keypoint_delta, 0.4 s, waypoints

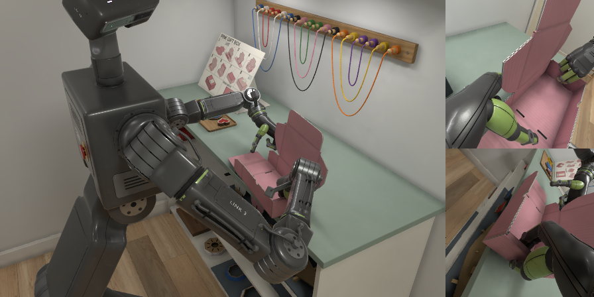R 193 769 953, 22 97 9, -38 0 93, 3, tips 17 33 125, 23 51 123, 6 51 122, -10 43 52, -23 41 51. L 142 715 1174, -25 65 -72, -97 -15 20, 90, tips 15 4 125, 23 -103 124, 6 -99 125, -10 -40 66, -21 -39 59. Base. Camera 1614, -1 51 86, 100 2 0

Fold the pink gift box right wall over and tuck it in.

R501519499491501502495501493t503537482i498491496m499492495r500500505l501500501 L498502498503499499494498500t500500500i501507502m500500500r500500500l500500500 B500500500
